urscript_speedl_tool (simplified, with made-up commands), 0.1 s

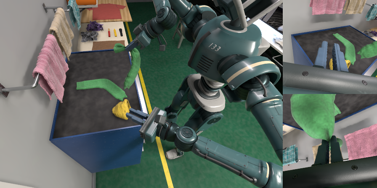R -41 385 567, -69 71 12, -18 -1 -98, 6. L -19 468 272, -84 17 52, 52 -1 85, 13. Base. Camera 1639, 3 79 62, 100 -4 0

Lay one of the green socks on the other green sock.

right: speedl(in_tool([0.058, 0.040, 0.007, 0.06, 0.00, 0.06]), a=5)
right: rq_move(243)
left: speedl(in_tool([0.000, 0.000, 0.000, 0.00, 0.00, 0.00]), a=5)
left: rq_move(226)
set_base([0.000, 0.000, 0.00])
